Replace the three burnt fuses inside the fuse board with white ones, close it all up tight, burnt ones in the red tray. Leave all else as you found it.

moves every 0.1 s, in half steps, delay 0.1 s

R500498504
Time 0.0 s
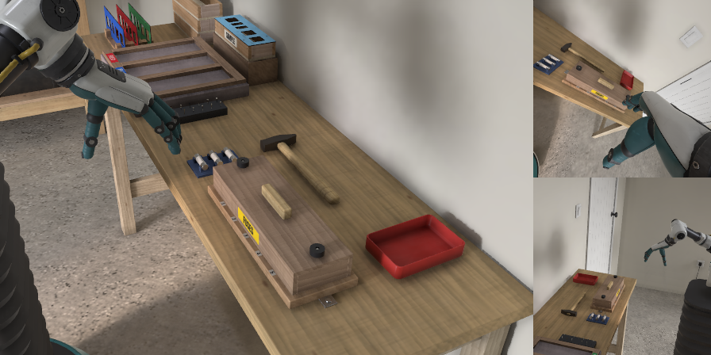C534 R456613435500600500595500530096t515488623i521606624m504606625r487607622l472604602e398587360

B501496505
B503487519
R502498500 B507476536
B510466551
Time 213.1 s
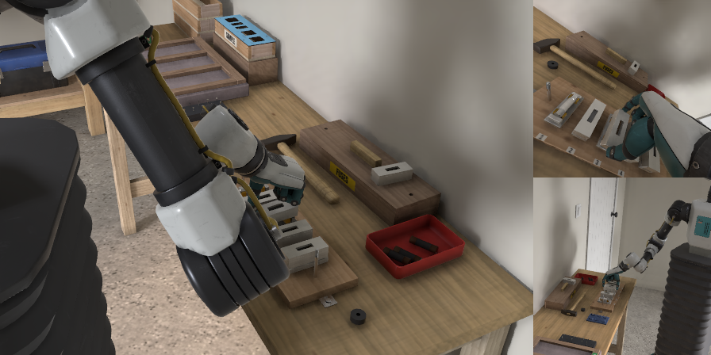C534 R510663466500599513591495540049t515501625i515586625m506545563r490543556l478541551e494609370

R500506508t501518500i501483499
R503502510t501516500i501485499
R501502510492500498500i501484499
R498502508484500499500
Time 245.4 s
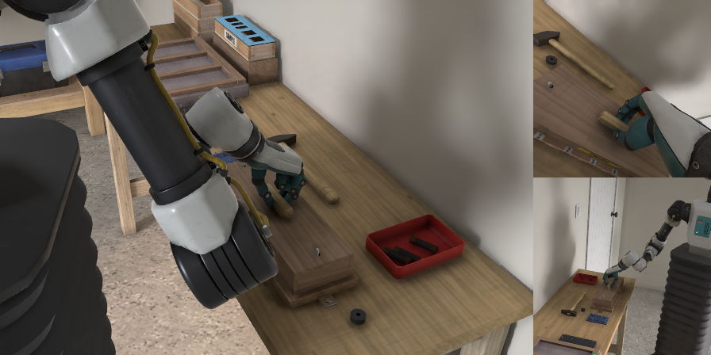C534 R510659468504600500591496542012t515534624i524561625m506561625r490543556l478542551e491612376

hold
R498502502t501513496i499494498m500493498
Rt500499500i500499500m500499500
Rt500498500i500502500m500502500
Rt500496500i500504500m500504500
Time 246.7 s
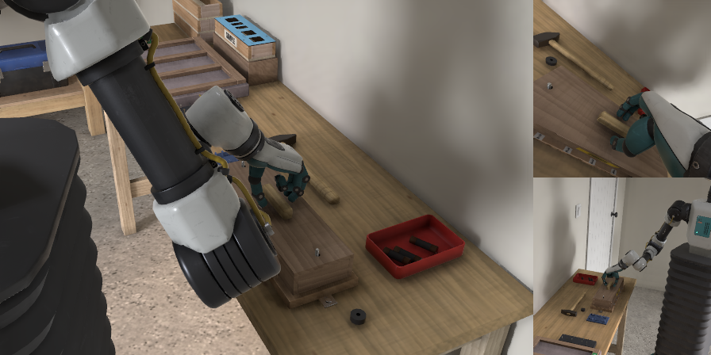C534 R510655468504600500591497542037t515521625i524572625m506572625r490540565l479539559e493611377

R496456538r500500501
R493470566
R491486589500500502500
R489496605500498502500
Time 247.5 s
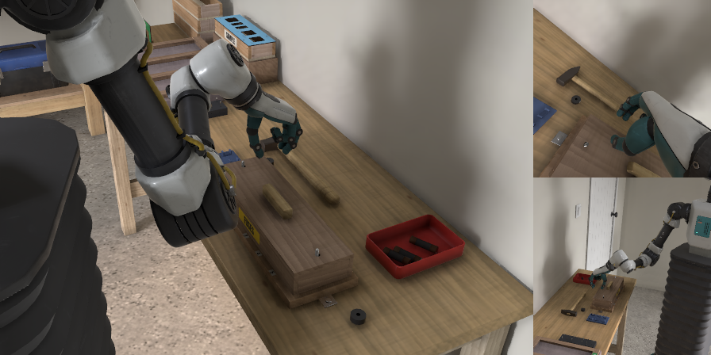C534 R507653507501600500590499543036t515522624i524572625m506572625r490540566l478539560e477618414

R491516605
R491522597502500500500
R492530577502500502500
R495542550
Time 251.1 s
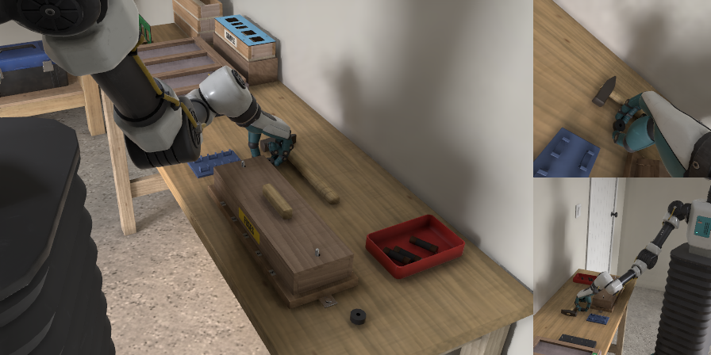C534 R507676527500600500590500543018t515531624i524564626m506564624r490540565l479539559e466610439

Rr500500497
Rt503525490m500489496r500500497l501500497
Rt503516494i498487496m501493498r500500497
R498490498t503515496i499488497m500494499r500500497l500500498
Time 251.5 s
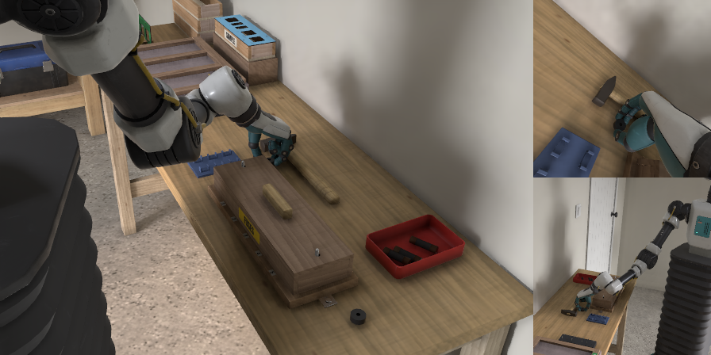C534 R507676527500600500590500543016t514533623i523564625m506563624r490540561l479539555e466610439

R498478498t503512497i499491498m500495499r500500497l500500498
R500462496500498498500t502510497i499492498m500497499l500500498
R500446496500496498500t501508498i499494498m500499499r500501497l500501498
R498440494500490500500t501505499i499495499m500500499l500501498
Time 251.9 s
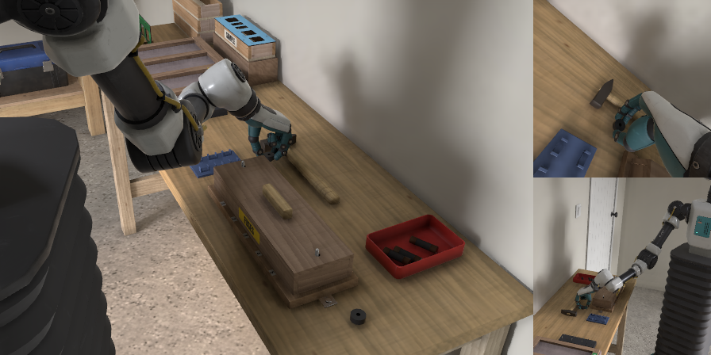C534 R507669527501600500589500545017t515531624i524563626m506563624r490540558l479540553e468611437

R496446492500480500500t501504499i499496498m500501500l500501499
R493458488500472500500r499502500l500501500
R493468486500466500500m500499501
R493472486500462500500t502508498i499494499m500497500
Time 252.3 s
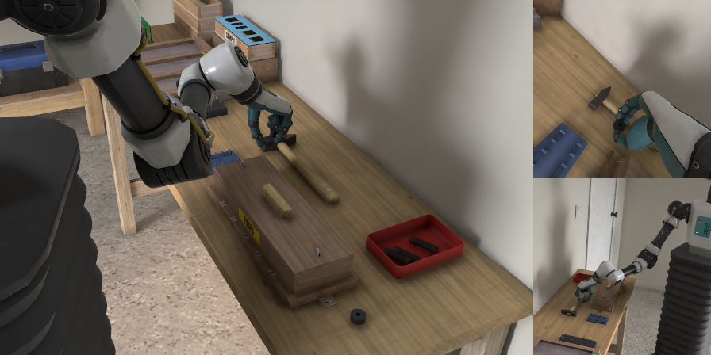C534 R506661525501600500579500561018t515530624i524564625m506564625r490542557l478541552e472614430

R493474486500460500500t502513496i499491498m500495498
R491476486500460500500t502514496r500501499l500500499
R493480486500460500500t502513496i498491497
R493484486500460500500t501510497m500497499
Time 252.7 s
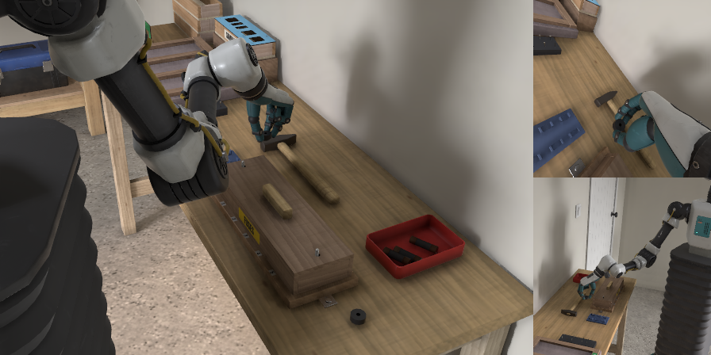C534 R505656522501600500555500583017t515531624i524563625m506563624r490543557l478541551e478615423

R491490486500462502500t501511497r500500499
R491492486500460502500t501510498i499492498m500498500
R493492486500460500500t502511497
R493492486500460500500
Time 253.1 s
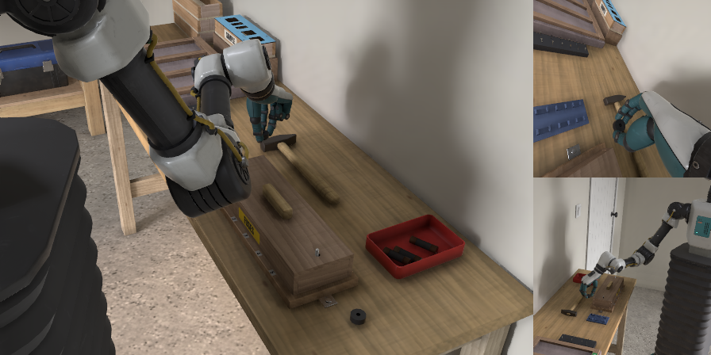C534 R503655520501600500532500595017t515531624i524563626m506563625r490543556l478541551e486614417

R491494486500462500500t502508498i499493498l500501500
R491494486500462500500t502506498i499494498m500498499
R493494486500460502500t502505499m500499500r500500501l501500500
R493492486500460502500i499495499l501499501
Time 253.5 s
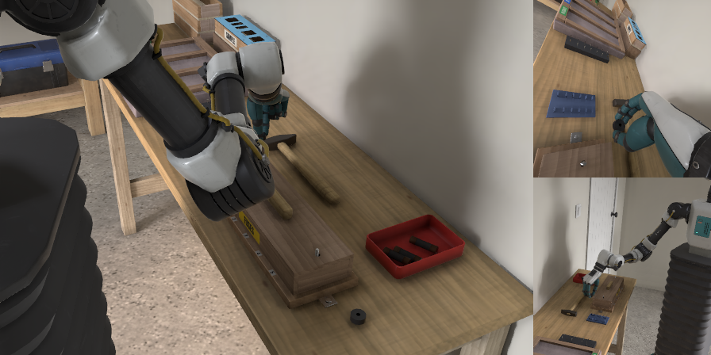C534 R502654517500600500500500600018t515530624i524563625m506563625r490543556l478542551e493611414

R493492486500460500500t501508498i499494498
R493494488500470500500t501509498m500498499
R496496496500486500500t501508498
Rt502507498m500499499
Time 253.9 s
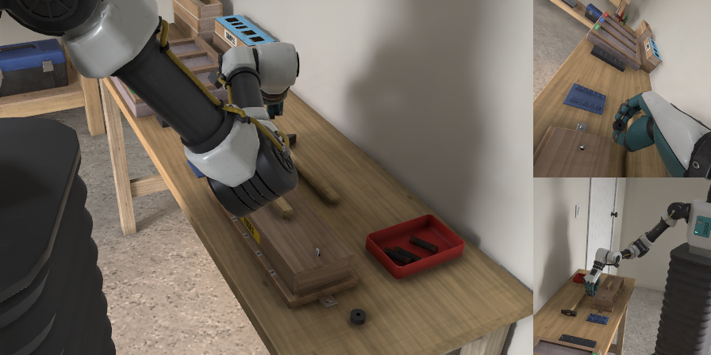C534 R501654515501600500482500598017t515530624i524563625m506563625r490543557l478541552e499608412

R498496500t502508498
Rt502509498m500498500r500500499l500501499
R498496496500492502500t502512497i498492498m500497499
R495496490500476500500
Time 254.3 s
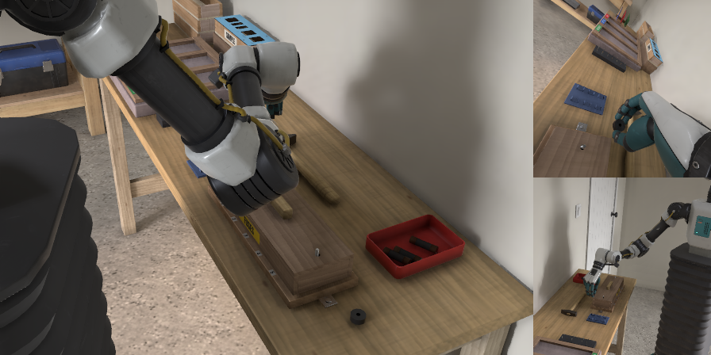C534 R501654515500600500480500598017t515531624i524563625m506563625r490543556l478542551e499608412

R493494486500464500500t502511497
R491492486500460500500t502509498i499492498m500498499
R491492488500460500500t501507498i499494498m500499499
R491494488500462500500t501505499m499500500l501499501
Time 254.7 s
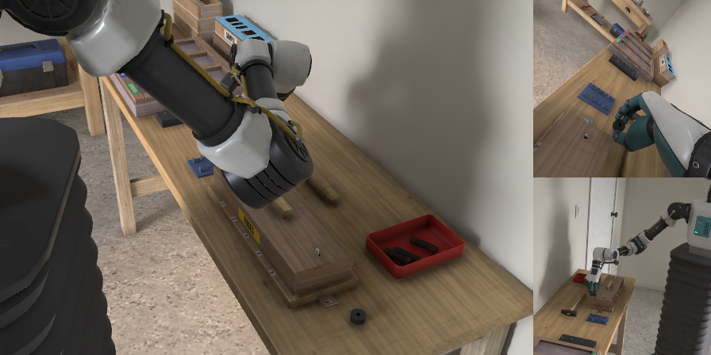C534 R500653512501600501450500587018t515531624i524563626m506563625r490543556l478542551e504604413

R491494486500462502500r500500501
R493494486500460502500
R493494486500460500500t501508498m500499500
R491492486500460500500m501497499
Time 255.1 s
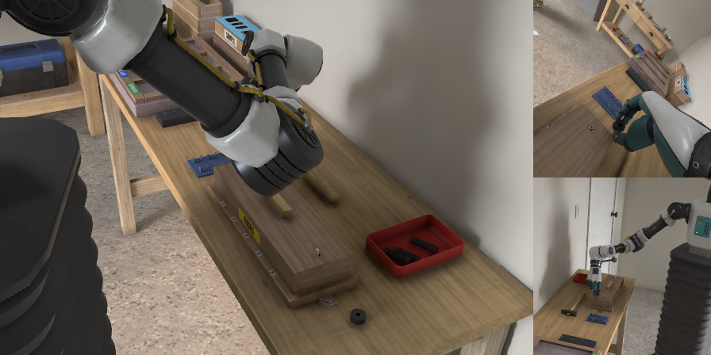C534 R498652510500600501427499569018t515530624i524563625m506563625r490543557l479541552e506601415

R491492486498462500500t502509498i499494499r500500499
R493494488498462500500l500501499
R491494486500460500500
R491494486500460500500t501505499i499495499m500499500
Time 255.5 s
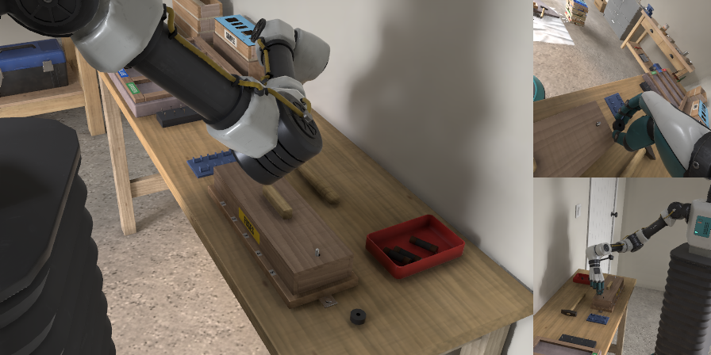C534 R497652507500600501412499548017t516531624i524563626m507563625r490543556l478542551e506600420

R493494486500460500500t501504499m499500500r500500502l501499502
R491494486500460500500r500499503
R491494486500460500500t501503499i499496499r500499503l500499503
R491492486498460500500m500501500r500499502
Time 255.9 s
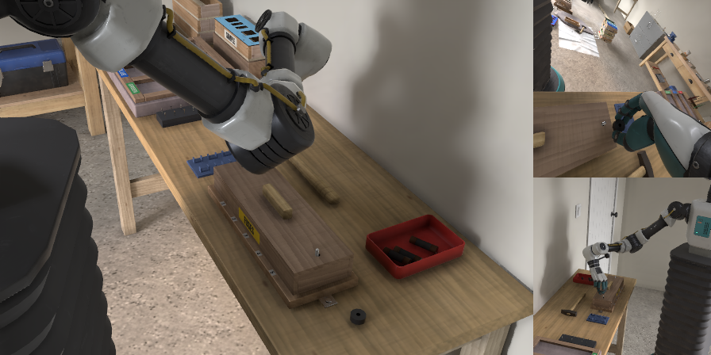C534 R496651505499600501402499520018t516530624i524563626m506563625r490542559l479541553e503600426

R493492486498462498500t500503500i500497499r500499502l500499502
R493494486500462498500t500504499m501500500r500499502l501499502
R493494486500462500500t500505499i500496499m501499500r500500501
R491494486500462500500m500498500
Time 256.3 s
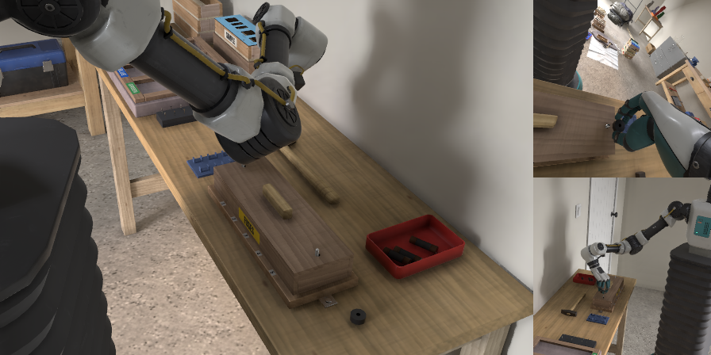C534 R495650502499600501401499488019t515530624i525563626m507564625r490541561l479539556e499600431

R493494488498470500500t501505499l500501499
R494494492498478500500t501504500i499496499m500499500
R496494494500488500500l501500500
Rt501503499r500500501l500499501
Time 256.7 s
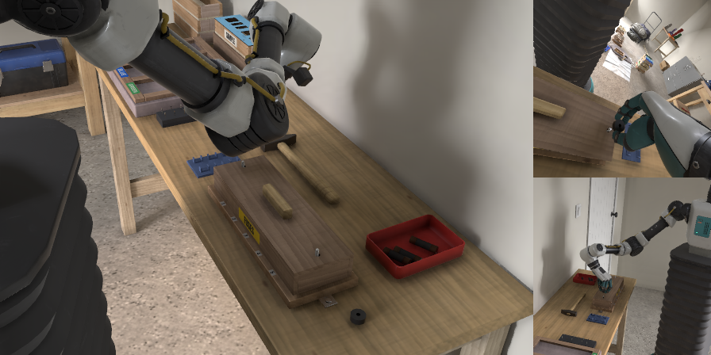C534 R494650501499600500403499474019t515529625i524563626m506563625r490541561l479540555e496600435

Ri499497499
Rm500501500l500500501
Rr500500501
R498500498500500498500t501503500l501500501
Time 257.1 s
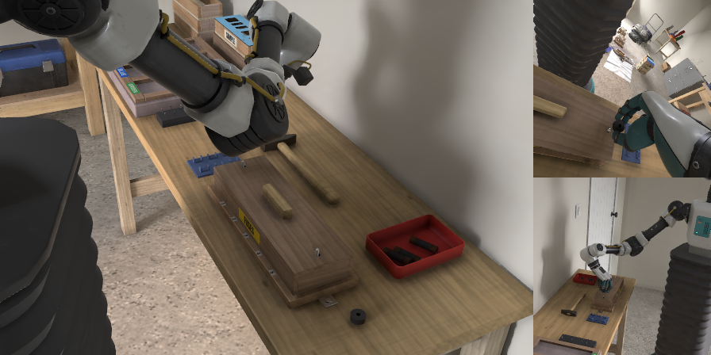C534 R494650501499600500403499475019t515529624i524563626m506564625r490541562l479540556e496600435

R498506498t501505499i500496499m500499499
R498512500t501507499m500498499r500500499l500500499
R496518500500498500500t501506499
R496520498t501504499i499496499m500499500
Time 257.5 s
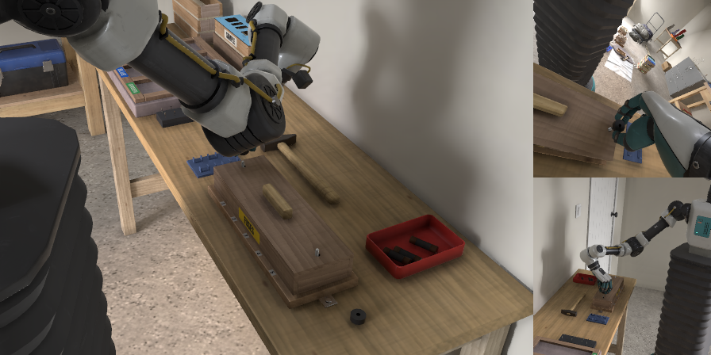C534 R494654501500600500404500474018t515530625i525563626m506563625r490541562l479540556e494600436

R498516498500500498500
R498508500t501503499i499497499
R498506498m499500500r500500501l500500501
R498504498
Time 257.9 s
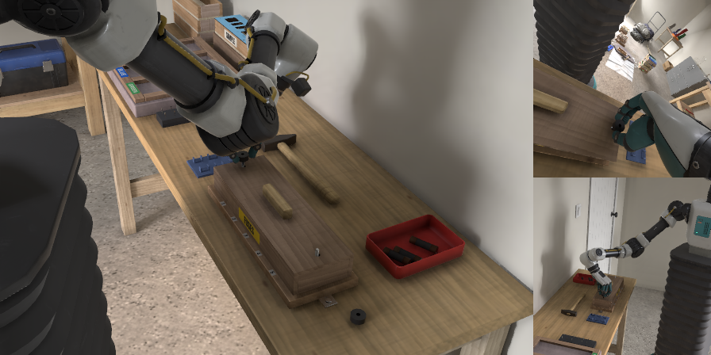C534 R494657501501600500403501474019t515529625i524563626m506563625r490541562l478540556e493601436

R498504498
R498502498t501507499i499496499m501499500
Rt501508498i499495498m501498499r500500498l501501498
Rr500500497
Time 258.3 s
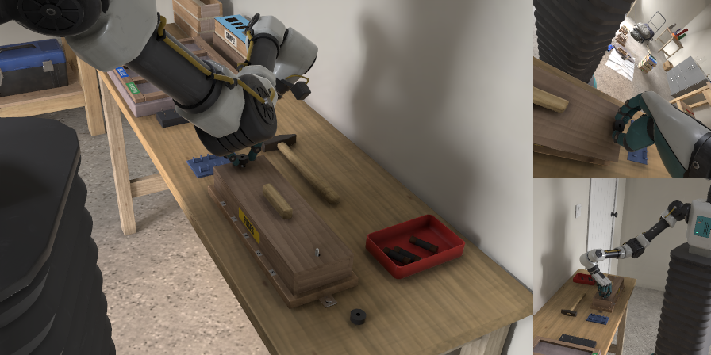C534 R494657501501600500403501474018t515530625i524563626m506563625r490541562l479540556e492601437

Rt501506499i499495499l500501498
Rm500499500
R498498498t501510497i499493498m500497499r499501499l500500499
R498502498t501510497i499494498m500498499r499501498l500500498
